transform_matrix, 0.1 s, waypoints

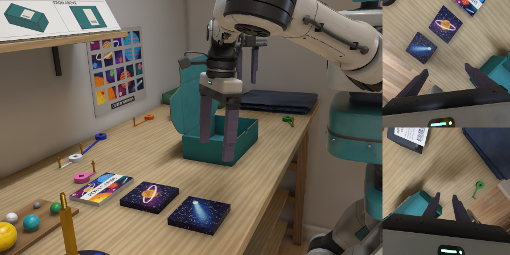R 443 -240 978, 1 0 -100, -81 -59 -1, 40. L 365 252 914, 6 6 -100, 73 -69 0, 119. Base. Camera 65 983 1216, 42 -85 -31, -90 -43 -4
right matrix: 0.589 -0.808 0.010 0.443 -0.808 -0.589 0.003 -0.240 0.004 -0.010 -1.000 0.978; gripper: 0.040
left matrix: 0.683 0.727 0.064 0.365 0.725 -0.686 0.061 0.252 0.089 0.004 -0.996 0.914; gripper: 0.119
base: 0.000 0.000 0.000

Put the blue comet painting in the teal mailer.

right matrix: 0.343 -0.939 0.003 0.454 -0.939 -0.343 -0.005 -0.252 0.006 -0.001 -1.000 0.988
left matrix: 0.442 0.896 0.042 0.351 0.892 -0.444 0.090 0.298 0.099 -0.002 -0.995 0.908
